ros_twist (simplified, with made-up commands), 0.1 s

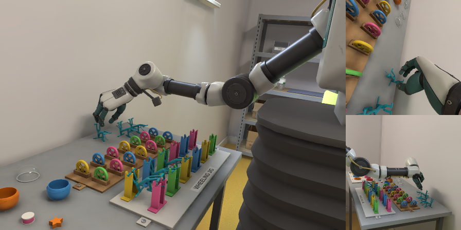R 676 -132 77, 48 -18 -86, 35 94 0, 21, tips 15 28 124, 24 65 125, 6 65 125, -10 40 66, -22 39 60. Base. Camera 103 555 359, 41 -87 -26, -89 -44 10

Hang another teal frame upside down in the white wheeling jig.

twist: {linear: {x: 0.000, y: 0.000, z: 0.000}, angular: {x: 0.00, y: 0.00, z: 0.00}}
gripper: {position: 0.022}
thumb: {thumb_x: 0.000, thumb_y: 0.000, thumb_z: 0.000}
index: {index_x: 0.000, index_y: 0.000, index_z: 0.000}
middle: {middle_x: 0.000, middle_y: 0.000, middle_z: 0.000}
ring: {ring_x: 0.000, ring_y: 0.000, ring_z: 0.000}
little: {little_x: 0.000, little_y: 0.000, little_z: 0.000}
cmd_vel: {linear: {x: 0.000, y: 0.000}, angular: {z: 0.00}}
